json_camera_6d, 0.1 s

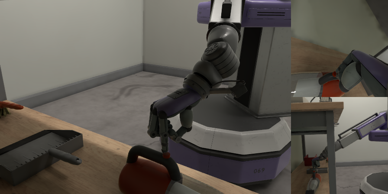R 43 108 506, -16 97 16, -89 -7 -44, 0, tips 22 45 80, 18 50 119, 6 37 88, -9 31 78, -20 32 71. Camera 438, 1 -94 -33
{"arm": {"position": [0.043, 0.108, 0.506], "rotation": [0.417, 0.219, -0.882, -0.894, -0.074, -0.441], "gripper": 0.000, "thumb": [0.022, 0.045, 0.080], "index": [0.018, 0.050, 0.119], "middle": [0.006, 0.037, 0.088], "ring": [-0.009, 0.031, 0.078], "little": [-0.020, 0.032, 0.071]}}

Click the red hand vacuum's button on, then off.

{"arm": {"position": [0.042, 0.116, 0.509], "rotation": [0.417, 0.219, -0.882, -0.894, -0.074, -0.441], "gripper": 0.000, "thumb": [0.021, 0.046, 0.080], "index": [0.018, 0.050, 0.119], "middle": [0.006, 0.036, 0.087], "ring": [-0.009, 0.031, 0.078], "little": [-0.019, 0.033, 0.072]}}
